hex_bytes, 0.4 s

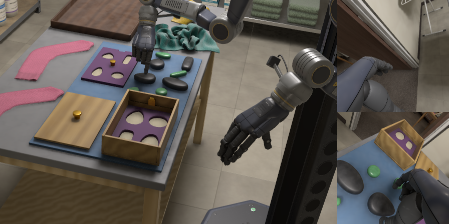R 5 950 1650, 0 100 0, -8 0 -100, 44, tips 15 6 125, 15 87 126, 6 43 74, -10 40 66, -21 39 60. L 238 741 939, 0 100 0, 93 0 37, 96, tips 15 12 123, 21 -106 124, 4 -106 125, -13 -107 122, -28 -104 102. Base. Camera 1025, 5 57 82, 100 -8 0

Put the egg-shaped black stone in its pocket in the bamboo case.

80880A92E8008008008CA800800800800800800800800800800800800800800800800800800800800800000800800800800800800800800800800800800800800800800800800
